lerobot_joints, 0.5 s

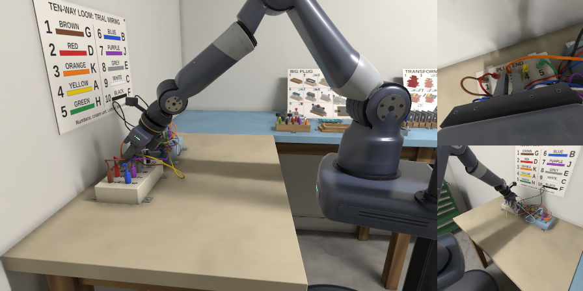R joints -21 51 78 -23 14 29, 671 213 78, 62 14 -78, 22 -98 0, 11. Torso joints 535. Base. Camera 193 771 349, 33 -89 -32, -94 -35 -1
{"j1.pos": -21.0, "j2.pos": 50.6, "j3.pos": 77.9, "j4.pos": -23.2, "j5.pos": 13.8, "j6.pos": 29.0, "grip.pos": 10, "t1.pos": 534.6, "forward.pos": 0.0, "left.pos": 0.0, "turn_left.pos": 0.0}

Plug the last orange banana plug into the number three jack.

{"j1.pos": -20.8, "j2.pos": 52.0, "j3.pos": 77.9, "j4.pos": -24.8, "j5.pos": 12.5, "j6.pos": 30.6, "grip.pos": 0, "t1.pos": 534.2, "forward.pos": -0.1, "left.pos": 0.0, "turn_left.pos": 0.0}
